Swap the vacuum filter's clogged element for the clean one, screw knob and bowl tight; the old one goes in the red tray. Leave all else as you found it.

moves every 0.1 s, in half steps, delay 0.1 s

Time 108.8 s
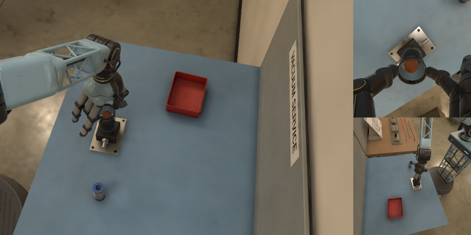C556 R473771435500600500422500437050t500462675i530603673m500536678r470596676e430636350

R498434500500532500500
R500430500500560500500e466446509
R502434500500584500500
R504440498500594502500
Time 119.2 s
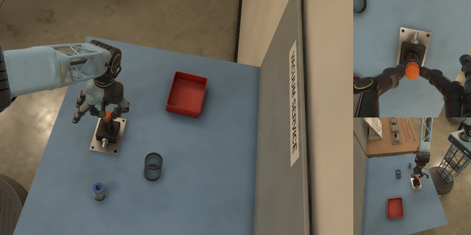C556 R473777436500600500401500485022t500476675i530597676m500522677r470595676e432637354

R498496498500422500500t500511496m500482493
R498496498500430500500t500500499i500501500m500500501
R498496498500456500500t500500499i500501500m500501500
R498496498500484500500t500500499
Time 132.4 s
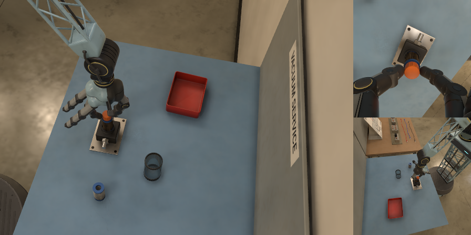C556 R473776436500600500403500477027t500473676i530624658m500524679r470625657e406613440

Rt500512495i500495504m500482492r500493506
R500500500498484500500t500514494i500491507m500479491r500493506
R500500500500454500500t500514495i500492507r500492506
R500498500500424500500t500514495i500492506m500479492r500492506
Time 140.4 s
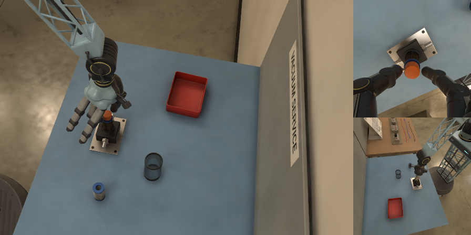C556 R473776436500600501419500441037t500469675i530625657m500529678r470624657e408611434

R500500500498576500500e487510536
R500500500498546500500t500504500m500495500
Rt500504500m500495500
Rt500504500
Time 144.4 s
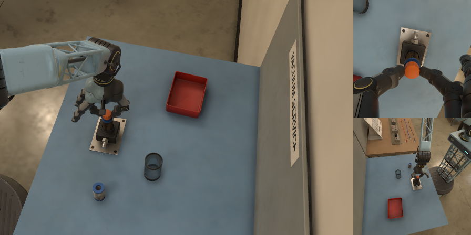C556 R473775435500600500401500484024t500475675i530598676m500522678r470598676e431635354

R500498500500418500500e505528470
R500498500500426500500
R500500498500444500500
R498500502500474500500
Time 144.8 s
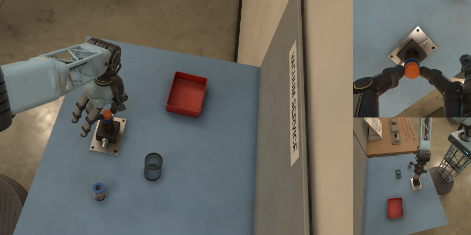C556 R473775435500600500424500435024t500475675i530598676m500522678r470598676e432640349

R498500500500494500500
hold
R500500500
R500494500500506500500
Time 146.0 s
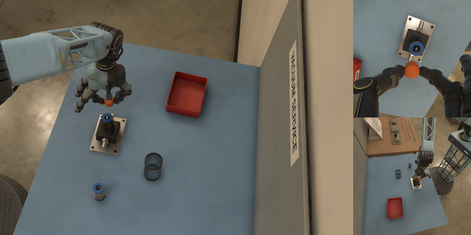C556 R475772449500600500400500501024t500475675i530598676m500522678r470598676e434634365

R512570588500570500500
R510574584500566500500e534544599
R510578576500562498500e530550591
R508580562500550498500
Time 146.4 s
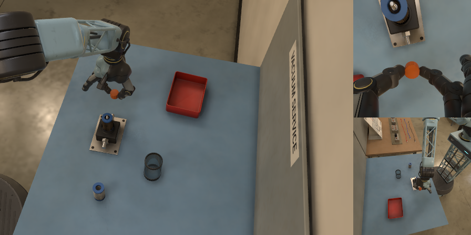C556 R477788467499600499413499550024t500475675i530598676m500522678r470598676e441644387

R505578540500528498500
R502570520502510498500
R500556506502502498500
R500538500t500507498m500487495
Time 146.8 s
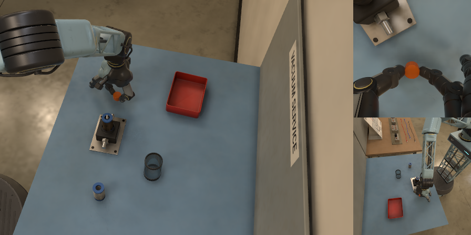C556 R478803473499600499421500561024t500475675i530598676m500522678r470598676e445654396

R500522500t500501500m500499500
R500510498t500499500m500501500
hold
Rt500499500
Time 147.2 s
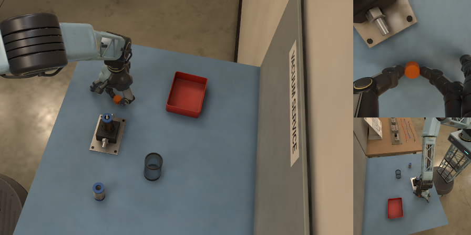C556 R478806473500600500421500561028t500473676i530598676m500524679r470598676e446656397

Rt500499500m500501500
Rt500495500m500504500
Rt500490500i500513492m500510500r500513492
Rt500490500i500515491m500510499r500515491
Rt500494500i500516490r500515490
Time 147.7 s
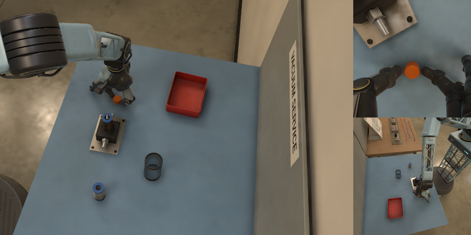C556 R478806473500600500421500561043t500466676i530607670m500532678r470607670e446656397

Ri500514490m500503500r500514490
R500492500500504498500t500498500i500511491m500502500r500512490
R500476498502506496500t500497500m500503500r500509493
R498452490504510492500i500505496e482452486
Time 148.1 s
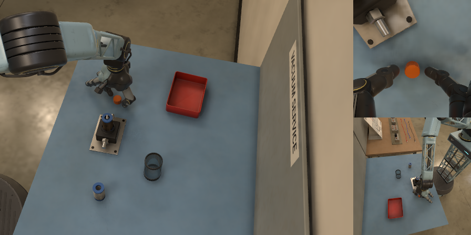C556 R478804473501600500422501563050t500462676i530620661m500536678r470621661e445653397

R495430476504518488500r500505496e471424477
R491416460506522486500e457402473
R489412444506522486500i500502498r500502498
R488414430506524486500
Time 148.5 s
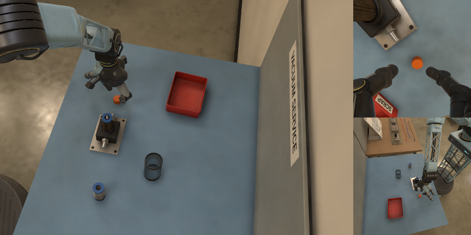C556 R477787464512599504433505574054t500461676i530624658m500538678r470625657e436633391

R486414424508524488500
R486418424510522488500
R488424426508522488500
R488438432508522488500e427424478
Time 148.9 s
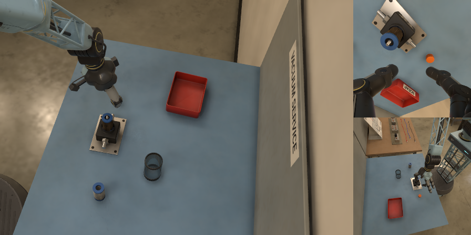C556 R474769448523597508448506585054t500461676i530624657m500538678r470625657e419610385

R489454440510522488500
R493478452510520488500
R495498472508514492500
R496512486504510494500e489492528
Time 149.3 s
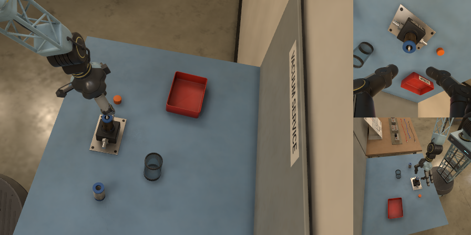C556 R473763438532594511461503592054t500461676i530624657m500538678r470625657e407600387

R498516486504510494500e502502514
R496520486504510494500e512510494
R496522492506510496500e523520477
R500518498504506496500e521520474
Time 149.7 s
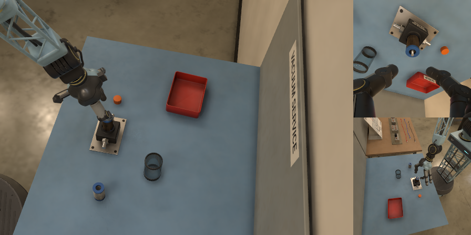C556 R472767435537592512468500595054t500461676i530624657m500538678r470625657e410602386

R500508498e510510484
Re504504496
hold
hold
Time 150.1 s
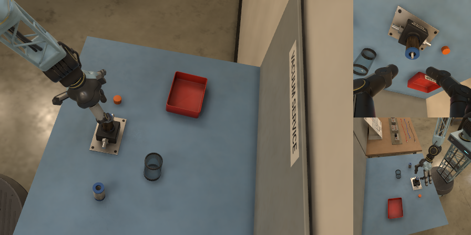C556 R472768435538592512469500595054t500461676i530624657m500538678r470625657e411603384

R502510500
R502524502
R502542502
R502554500t500501500m500499500
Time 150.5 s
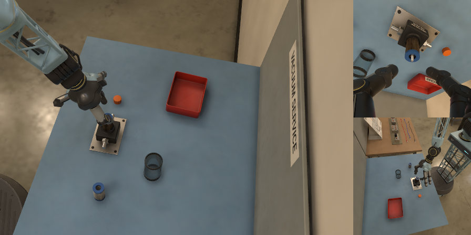C556 R472774435538592512469501595054t500461676i530624657m500538678r470625657e416608382

R502552500t500504500m500495500
R500542500t500503500i500499501r500499501
R500526500t500501500i500500499m500499500r500500499
R500514500t500503500i500500499m500498500r500500499
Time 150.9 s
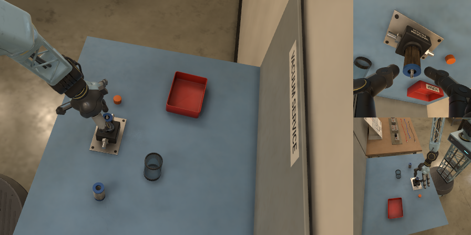C556 R473783435538592512469501595047t500463676i530624658m500534678r470624657e424617378

R500506500t500506500i500501499m500495500r500501499
Rt500509500m500491500
Rt500511500m500490500
Rt500504499i500498502m500494498r500498502
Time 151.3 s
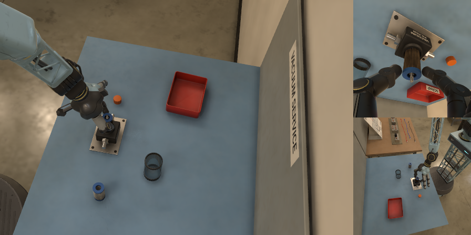C556 R473784435538592512469501595033t500470676i530625656m500527678r470625656e425618377

R500498500t500508498i500494505m500487496r500493506
R500486500t500512496i500493506m500480493r500493506
R500472500i500492506r500492506
R498452500t500514496i500492506m500481494r500492506
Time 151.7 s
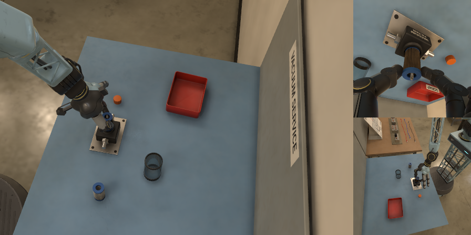C556 R473781435538592512469500595030t500471676i530618662m500525677r470618662e422615378

R498436500i500492506r500492506
R500426498500496500500i500492505r500492505
R500428500500494502500i500492505r500492505e425430554
R504442502500496502500i500492505r500492505e437444558
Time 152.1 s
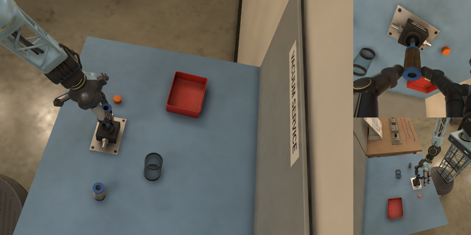C556 R473766435538592513466500594030t500472676i530608669m500525678r470608669e408601386

R508458506500496500500i500492505m500480493r500492505e453462553
R508468504500496500500i500492505r500492505e465474539
R514472508500496500500i500492504r500492504e482486510
R526476519500496500500e505502474
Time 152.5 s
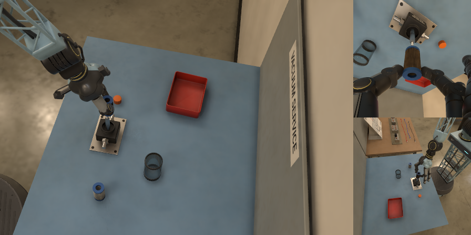C556 R475757437537592515464500593030t500472676i530599675m500525677r470599675e401595393

R541482527498494502500e523516461
R559494537500494502500i500498501r500498501
R573506550500494500500
R585518558500492498500
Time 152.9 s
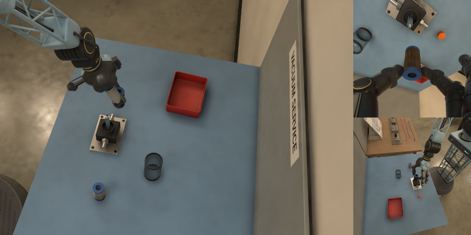C556 R487756445536592515460500592030t500472676i530595676m500525677r470595676e409601386

R592524564502492498500
R596528564502494500500
R596528564502494498500
R596530564500492498500e568588512
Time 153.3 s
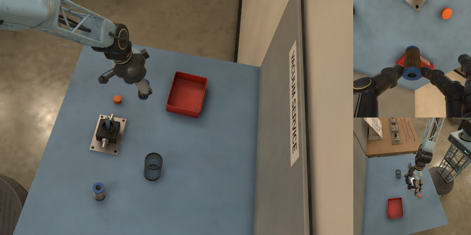C556 R507762459534592518455499589030t500472676i530595676m500525677r470595677e426619385

R596530566500492498500e566594516
R598532566502494496500e561596524
R596532564502494496500
R587534558500494496500
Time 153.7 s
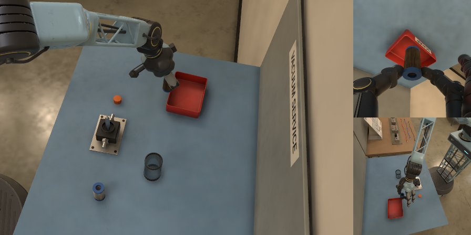C556 R528769473533592520450499587030t500472676i530595676m500525677r470595677e440641389

R575536552500494496500
R553532537502494496500
R531524521
R514512506
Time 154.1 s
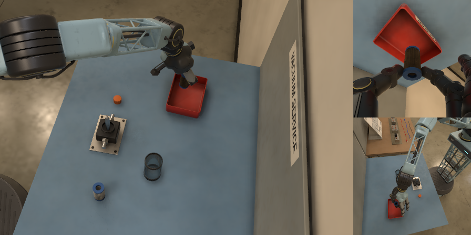C556 R540776482533592521447499585030t500472676i530595676m500525677r470595677e446656395

hold
hold
hold
R502514500
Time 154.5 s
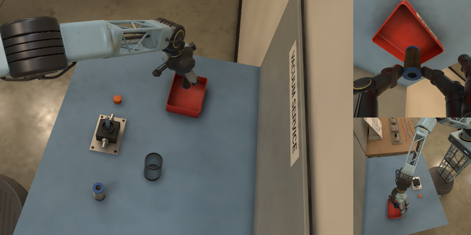C556 R540776482534592522447500585030t500472676i530595676m500525677r470595677e446656396

R502532502
R500556502
R500566500
R498562498e510538506
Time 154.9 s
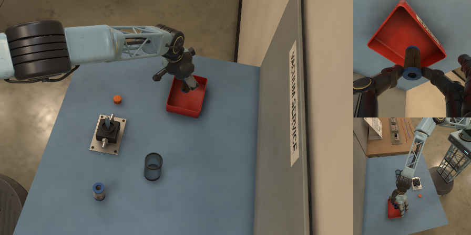C556 R541785482533592522447500585030t500472676i530595676m500525677r470595677e447660397

R500544500t500510497m500485495
R500526498t500503499m500495499
R500512500t500499500m500501500
hold
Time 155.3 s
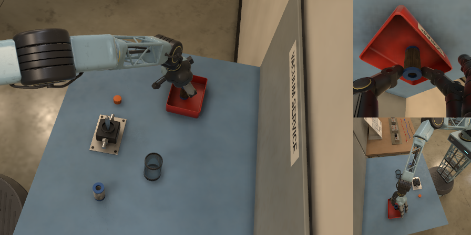C556 R541794482534592522447500585032t500471676i530595676m500526678r470595677e449667399

R500502500t500499500
Rt500499500m500500499
Rt500497500m500502500
Rt500493500i500510495m500507500r500510495
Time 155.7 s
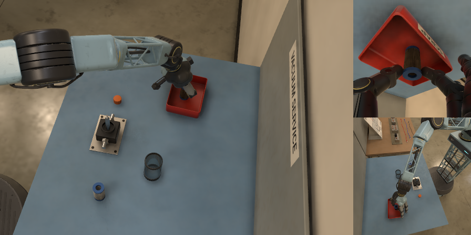C556 R541794482534592522447500585035t500470676i530595676m500528678r470595677e449667399

Rt500490500i500517491m500510500r500517491
Rt500492500i500520488m500508500r500521487
Ri500516489r500518487
Ri500512490r500512491
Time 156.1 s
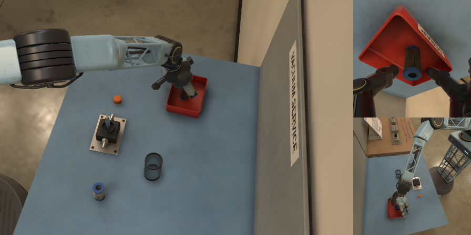C556 R541794482534592522447500585053t500461676i530615665m500537678r470616664e449667399

R498488500i500509492r500508493
R498472498500504500500i500506495r500505496
R490452488500508500500i500504497
R481438474498510502500r500504496
